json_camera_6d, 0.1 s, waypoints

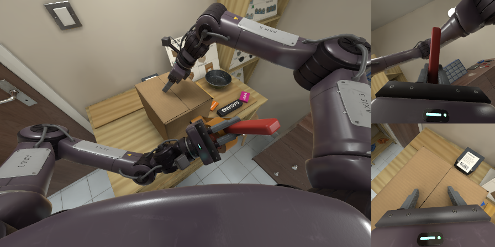R -79 -181 555, -56 36 75, 20 -82 54, 74. L 131 6 314, 87 -45 -20, 47 87 13, 22. Base. Head -6 56. Camera 1424, 0 -56 -83
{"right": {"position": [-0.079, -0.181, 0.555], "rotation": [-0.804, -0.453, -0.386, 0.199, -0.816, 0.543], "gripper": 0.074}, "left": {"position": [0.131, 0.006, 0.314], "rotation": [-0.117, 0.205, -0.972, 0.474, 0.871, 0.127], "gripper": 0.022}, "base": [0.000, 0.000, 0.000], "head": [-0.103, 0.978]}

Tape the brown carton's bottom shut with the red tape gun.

{"right": {"position": [-0.078, -0.177, 0.561], "rotation": [-0.809, -0.449, -0.379, 0.199, -0.817, 0.542], "gripper": 0.075}, "left": {"position": [0.145, 0.059, 0.364], "rotation": [-0.025, 0.384, -0.923, 0.377, 0.859, 0.347], "gripper": 0.000}, "base": [0.000, 0.000, 0.001], "head": [-0.122, 0.973]}
